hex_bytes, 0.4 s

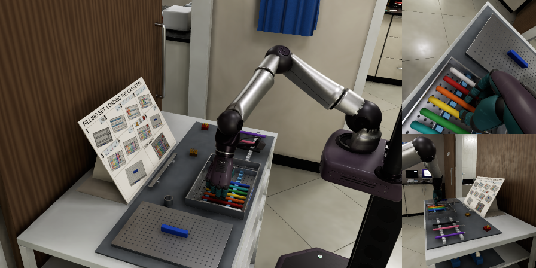R 113 748 968, 10 95 29, -29 31 -90, 6, tips 15 32 124, 15 62 126, 7 43 74, -10 40 66, -21 39 60. Base. Camera 1646, 2 48 88, 100 -5 0

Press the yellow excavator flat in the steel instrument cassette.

7F97EB7F9800800800F118008008008008047F4800800800800800800800800800800800800
